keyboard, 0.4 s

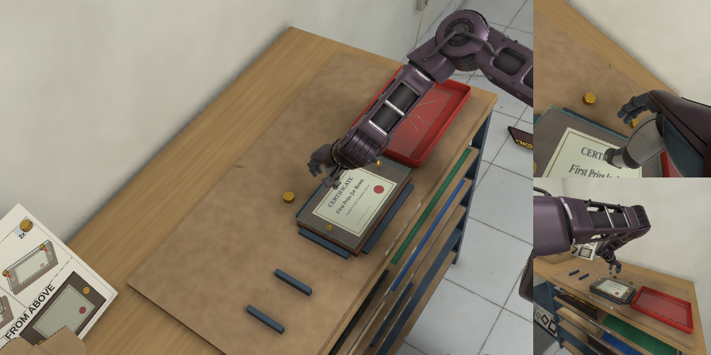R -12 980 775, 1 100 0, -61 1 79, 45, tips 11 14 104, 20 72 105, 6 71 105, -8 34 56, -18 33 51. Base. Camera 1089, -12 77 63, 99 15 0

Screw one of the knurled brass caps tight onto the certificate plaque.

> a4 f1 w1 q4 x1
